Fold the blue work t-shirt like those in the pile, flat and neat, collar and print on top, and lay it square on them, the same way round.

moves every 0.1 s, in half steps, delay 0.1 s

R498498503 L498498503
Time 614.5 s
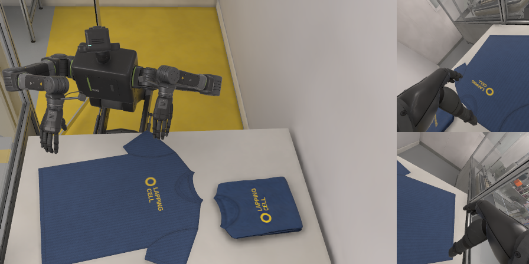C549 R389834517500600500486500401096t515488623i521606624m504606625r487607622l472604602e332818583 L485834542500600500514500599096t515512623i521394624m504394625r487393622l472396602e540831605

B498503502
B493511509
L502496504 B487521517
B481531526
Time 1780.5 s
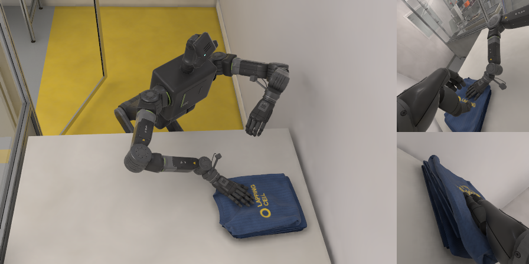C549 R574916508536590477577457452030t556604574i526644596m504655601r482646596l460623585e465855515 L583833544492599489555514582040t515481624i521426626m504426625r487425622l472424610e620830631

R509450501m500498502r500499502
R514438501t501500500
R520444502500498500500e516460502
R527462500m500501500r500501498e524470500
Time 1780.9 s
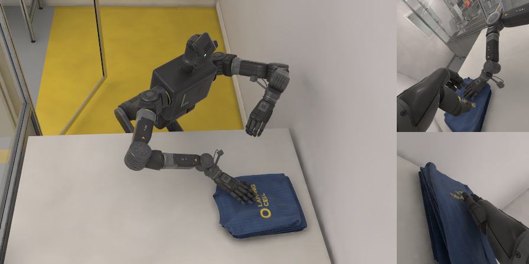C549 R576908508536591478577458452029t557603574i527643597m504653602r482645598l460623585e465851515 L583833544492599489555514582040t515481624i521426626m504426625r487425622l472424610e619830631

R534478497t499500500
R550490496r500501499
R562494496500498500500t499500500m500501499r500499501
R572498496m500502498
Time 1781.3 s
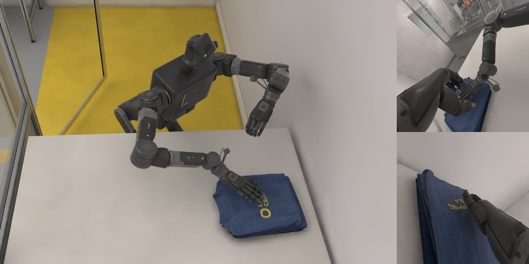C549 R584904507536591478577458453030t556604574i527643597m504654602r482646596l460623585e472846515 L583833544492599489555514582040t515481624i521426626m504426625r487425622l472424610e620830631

R575498495
R571496497e572498510
R560496496498498499500e559496511
R541504498
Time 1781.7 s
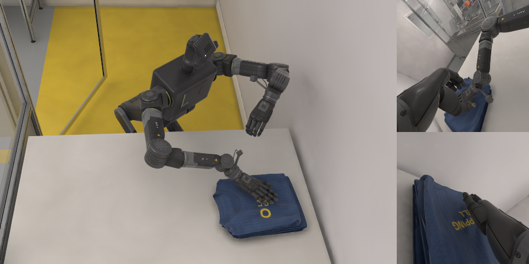C549 R598904506536591479578459453030t556604574i527643597m504654601r482644598l460623585e486846516 L583833544492599489555514582040t515481624i521426626m504426625r487425622l472424610e619830631

R526514499
R517528500
R513540499
R509542501
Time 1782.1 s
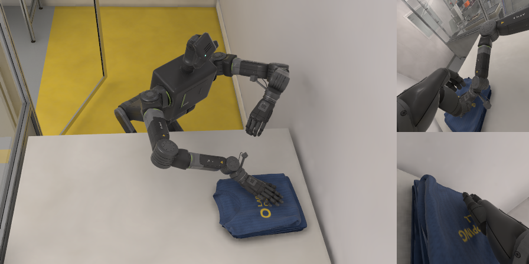C549 R604909505536591479578458454030t556604574i527643597m504654601r482645598l460623585e492848517 L583833544492599489555514582040t515481624i521426626m504426625r487425622l472424610e620830631

R504538501
R502526501
R499516502
R499506502
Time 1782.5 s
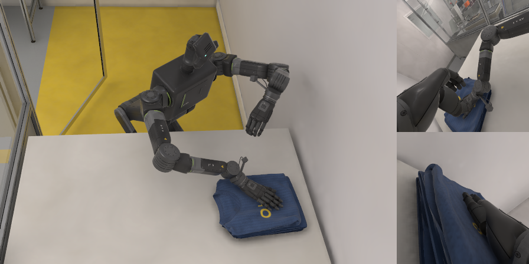C549 R605916505536591479578458454030t556604574i527643597m504654601r482645598l460623585e494854517 L583833544492599489555514582040t515481624i521426626m504426625r487425622l472424610e620830631

hold
R499500502500498500500
hold
hold
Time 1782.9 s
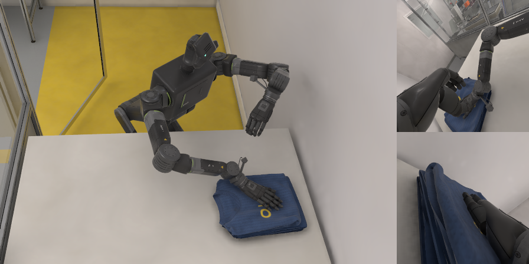C549 R605916505537591479578458455030t556604574i527643597m504654601r482645597l460623585e494855517 L583833545492599489555514582040t515481624i521426626m504426625r487425622l472424610e620830631

Rr501500500
hold
R501484506m500501498e506484502
R501458508500496500500e502464501
R502440514500492500500r500499501
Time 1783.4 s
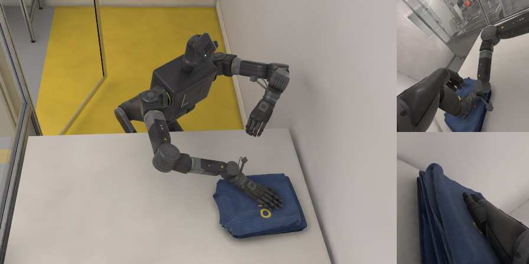C549 R605915506537591479579458455030t556604574i527643597m504654602r483645597l460623585e494855517 L583833544492599489555514582040t515481624i521426626m504426625r487425622l472424610e620830631

R502440518500492500500m500501498
R503454527500492500500m500501498
R505472531499492502500m500501498
R507486545500492500500
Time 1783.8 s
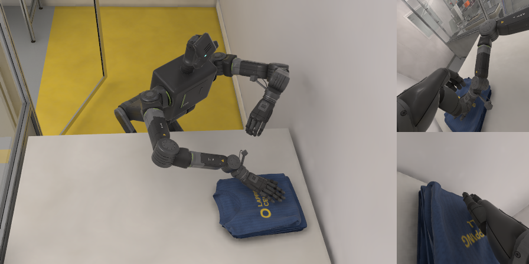C549 R605905509538591481581458459028t556604574i527643597m504651605r483644598l460623585e493847517 L583833545492599489555514582040t515481624i521426626m504426625r487425622l472424610e620830631

R509494559500492500500
R513496574500492500500e524498508
R515498582500492500500e532496511
R513498581500492500500
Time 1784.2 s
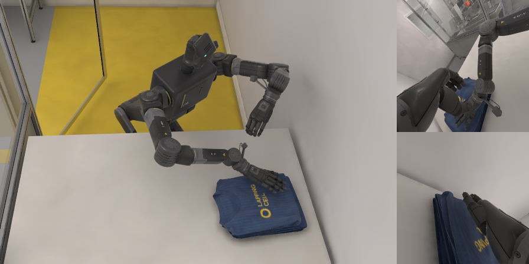C549 R608904521539591483583458464028t556604574i527643597m504650606r483644598l460623585e495846518 L583833544492599489555514582040t515481624i521426626m504426625r487425622l472424610e620830631

R510500571500494500500
R507502555500492500500
R506508536500492500500
R504520525500492500500
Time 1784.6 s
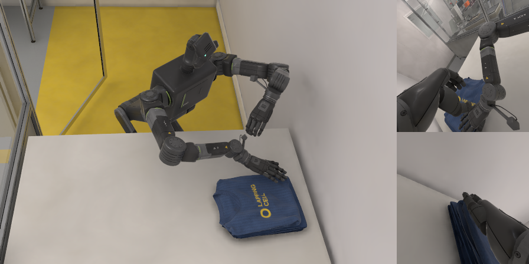C549 R610905534539591485585458468028t556604574i527643597m504650606r483644598l460623585e500846520 L583833545492599489555514582040t515481624i521426626m504426625r487425622l472424610e620830631

R502534518500492500500
R501542513500494500500e507528500
R499540509
R499532504
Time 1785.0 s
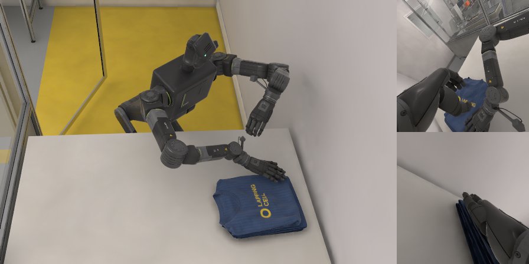C549 R611912537540591487586458472028t556604574i527643597m504650606r483644598l460623585e502851520 L583833544492599489555514582040t515481624i521426626m504426625r487425622l472424610e620830631

R500522503
R499512502m500503496
Rm500503496
R496488502m500503495
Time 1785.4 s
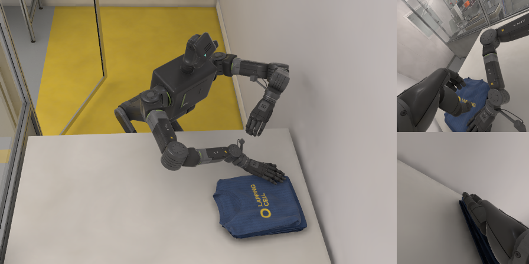C549 R611916538540590487586457472029t556604574i527643597m504652604r483644598l460623585e502855520 L583833545492599489555514582040t515481624i521426626m504426625r487425622l472424610e620830631

R494464501
R490444500m500503495
R486442499m500502497e484450498
R481456499m500501498
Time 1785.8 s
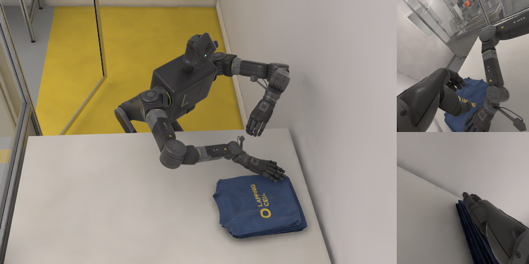C549 R609909538540591487586458472029t556604574i527643597m504653603r483644598l460623585e501851519 L583833544492599489555514582040t515481624i521426626m504426625r487425622l472424610e620830631

R478474499
R470488498
R458494497
R449496495m500503497
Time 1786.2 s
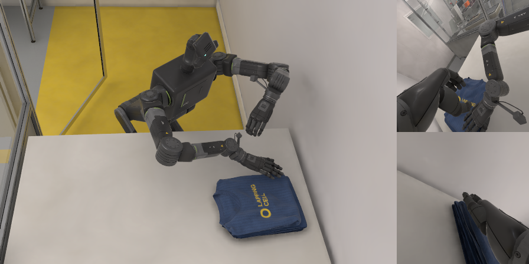C549 R604904537540591487586458472028t556604574i527643597m504651605r483644598l460623585e497846519 L583833545492599489555514582040t515481624i521426626m504426625r487425622l472424610e620830631

R442496495
R444498496m500503496
R449498495m500502497e456496493
R461504499m500500499
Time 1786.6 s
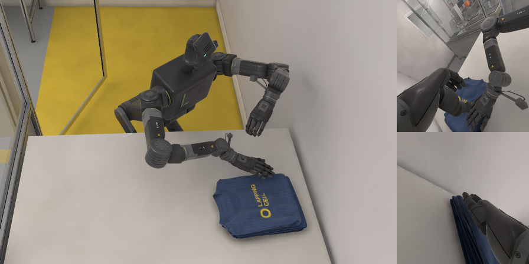C549 R593904536540591487586458472030t556604574i527643597m504654601r483644598l460623585e486846516 L583833544492599489555514582040t515481624i521426626m504426625r487425622l472424610e620830631

R474508498m500499501
R483520500
R487536501
R492542501
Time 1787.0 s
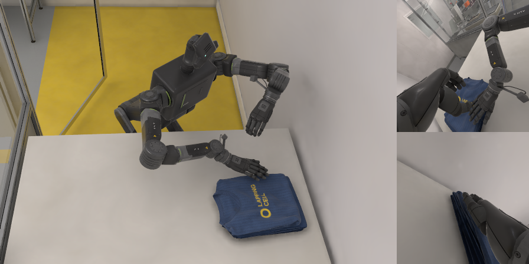C549 R588907535540591487586458472030t556604574i527643597m504654602r483644598l460623585e481847515 L583833544492599489555514582040t515481624i521426626m504426625r487425622l472424610e620830631

R494540501
R497530500
R499522502
R499512502
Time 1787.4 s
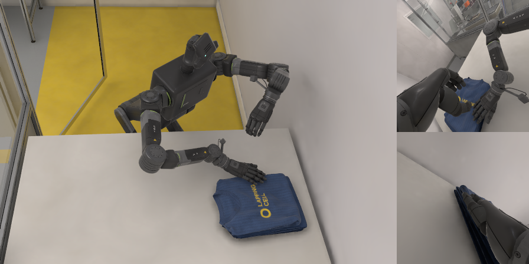C549 R587915535540591487586458472030t556604574i527643597m504653602r483644598l460623585e480854515 L583833544492599489555514582040t515481624i521426626m504426625r487425622l472424610e620830631

hold
R499500502i499500500
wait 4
R500500503
Re504496501
Rm501499501
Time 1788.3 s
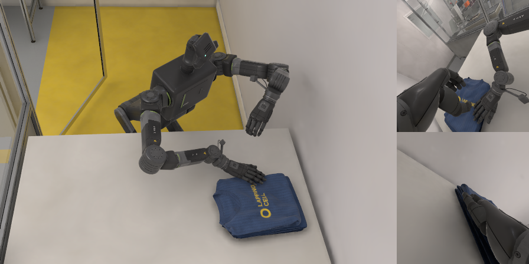C549 R587916535540591487586458472030t556604574i527643597m504654602r483645597l460623585e480856515 L583833544492599489555514582040t515481624i521426626m504426625r487425622l472424610e620830631

hold
hold
R497474500r500501500
R494448501
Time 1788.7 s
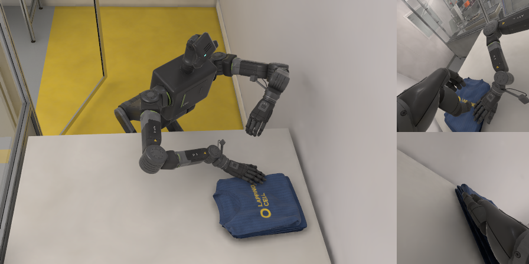C549 R588916535540591487586458472030t556604574i527643597m504653602r482645597l460623585e481855515 L583833544492599489555514582040t515481624i521426626m504426625r487425622l472424610e620830631

R488436499e486452502
R483446500r500500499e485456504
R478466496500502500500m499500500r500501498
R474480496
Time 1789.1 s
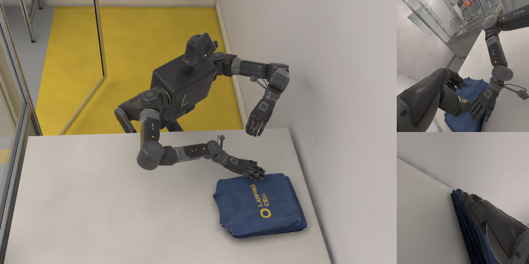C549 R585906535540591487586458472029t556604574i526643597m505653602r482645598l460623585e477847515 L583833545492599489555514582040t515481624i521426626m504426625r487425622l472424610e620830631

R463494493r500501498
R451496489499502502500
R442498488
R441496487
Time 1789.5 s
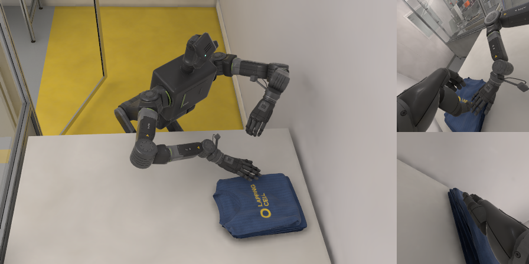C549 R578904533540591486586458471029t556604574i526643597m504653602r483643600l460623585e470847515 L583833544492599489555514582040t515481624i521426626m504426625r487425622l472424610e620830631

R447498488
R454498492500502500500e450500508
R466506495
R478514496
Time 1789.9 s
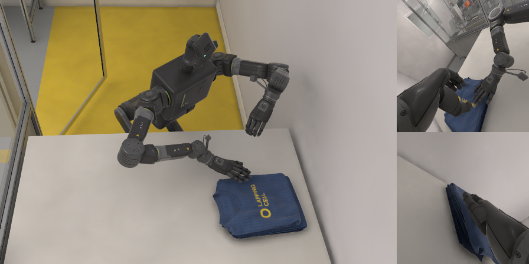C549 R568904530540591486586458470029t556604574i526643597m504653602r483642601l460623585e457848516 L583833544492599489555514582040t515481624i521426626m504426625r487425622l472424610e620830631

R486530499
R490540500
R493544500
R494536501
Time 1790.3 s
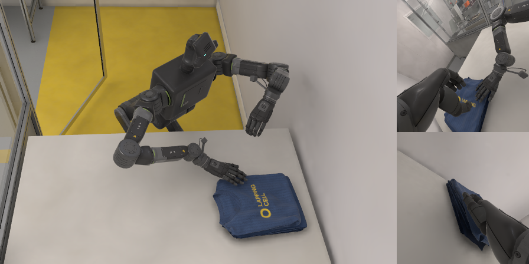C549 R564910529539591486586458470029t556604574i526643597m504653602r483642601l460623585e454851517 L583833544492599489555514582040t515481624i521426626m504426625r487425622l472424610e619830631

R497526500
R499518502
hold
Rr499503496
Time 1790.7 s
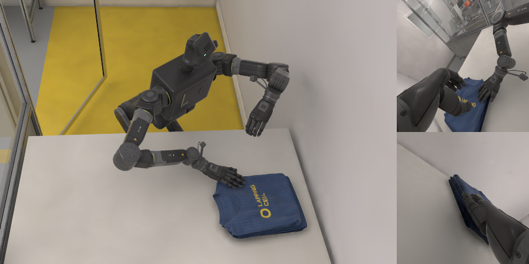C549 R563916529540591486586458470030t556604574i526643597m504653602r483643600l460623585e454855516 L583833544492599489555514582040t515481624i521426626m504426625r487425622l472424610e619830631

R500500503r499503496
Rr499503495
hold
Rr499502495
Rm501500500r498502495
R500496503r498503493
R500488503502502501500i501500500r499504492e504486498
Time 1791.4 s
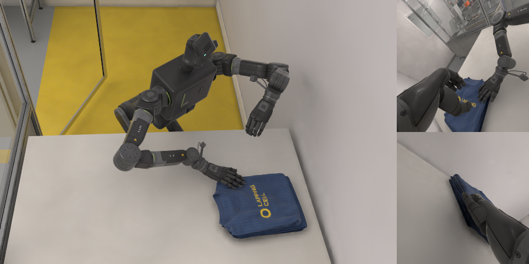C549 R563916529540591485585458470030t556604574i526643597m504654602r482645597l460623585e454856516 L583833544492599489555514582040t515481624i521426626m504426625r487425622l472424610e619830631

R499478502r500502496e503478500
R499468502r501499503
R497458500500500503500m499500501r501498504
R494450501r501496506
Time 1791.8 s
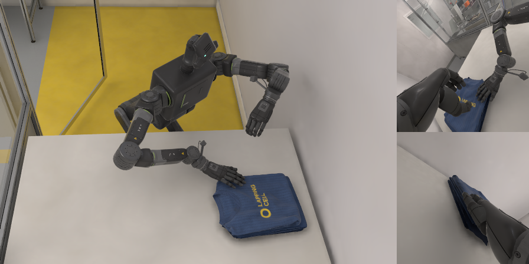C549 R563913529539591486585458469030t556604574i527643597m505654601r482649592l460623585e454853516 L583833544492599489555514582040t515481624i521426626m504426625r487425622l472424610e620830631

R493444500502502504500
R491442499504506505500
R488442496503508507500
R485444494503510507500e489458509
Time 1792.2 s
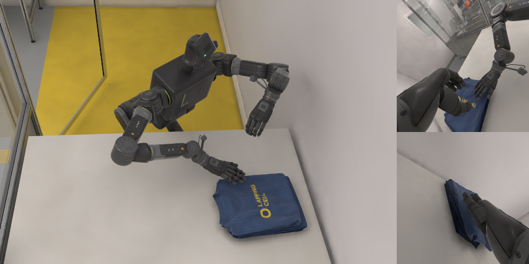C549 R562903529537592487586461467030t556604574i527643597m504654602r482645597l460623585e451846518 L583833544492599489555514582040t515481624i521426626m504426625r487425622l472424610e619830631

R483444490503510507500e485458514
R481444486504510508500
R475446484504510508500
R471448479504510508500
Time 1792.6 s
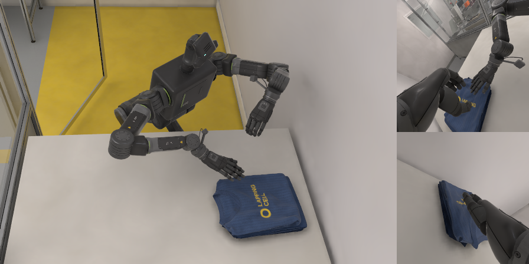C549 R558892526531594486585466460030t556604574i527643597m504654602r482645598l460623585e448838520 L583833544492599489555514582040t515481624i521426626m504426625r487425622l472424610e619830631

R470450476503510507500
R469452475501508508500
R468456477503508507500
R469462478503508507500
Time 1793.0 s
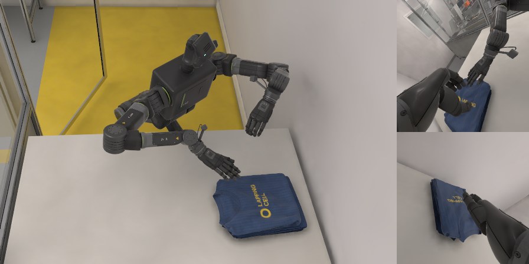C549 R552883521526596487584471454030t556604574i527643597m504654602r482645598l460623585e441835523 L583833544492599489555514582040t515481624i521426626m504426625r487425622l472424610e619830631

R472470480501506506500
R477474481501504506500
R481480486502504504500
R485484489
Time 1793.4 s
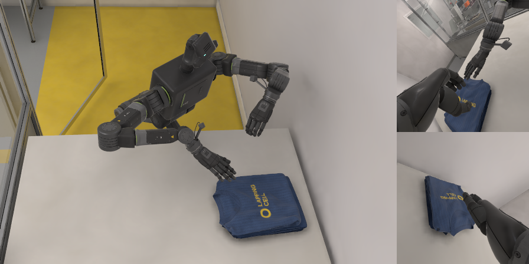C549 R546877517521597487583475450030t556604574i527643597m504654602r482645598l460623585e436835526 L583833544492599489555514582040t515481624i521426626m504426625r487425622l472424610e620830631

R491488496
R496492499500502500500
hold
R500498503
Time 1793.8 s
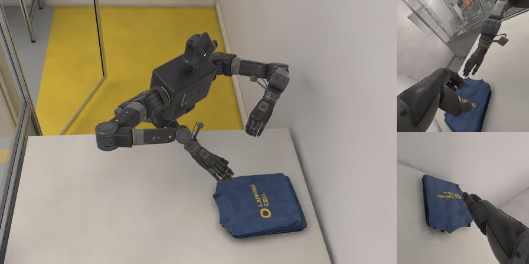C549 R544875515520597488582476448030t556604574i527643597m504654602r482645598l460623585e435835526 L583833544492599489555514582040t515481624i521426626m504426625r487425622l472424610e620830631

hold
B500500501
B500502510
B501504526
B501506543
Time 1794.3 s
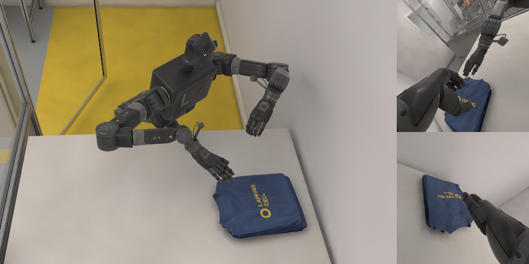C549 R545875515521597488583476449030t556604574i527643597m504654602r482645598l460623585e436835526 L584833545493599489554513583040t515481624i521426626m504426625r487425622l472424610e620830633

R504498505499500502500 B501508555
B502510561
B502510561
B501509556
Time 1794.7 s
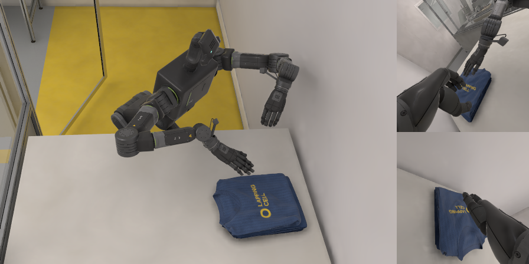C549 R568875526522597491590477463030t556604574i527643597m504654602r482645598l460623585e459835519 L602833562494599488541514590040t515481624i521426626m504426625r487425622l472424610e623830653

B501507543
B501504527
hold
R498498499
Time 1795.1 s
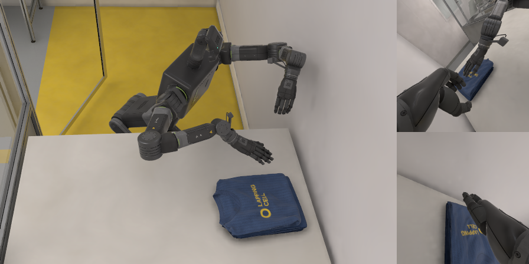C549 R586875538523597494594477475030t556604574i527643597m504654602r482645598l460623585e479835516 L615833578496599487528514595040t515481624i521426626m504426625r487425622l472424610e624830671

hold
hold
hold
Rm500501499
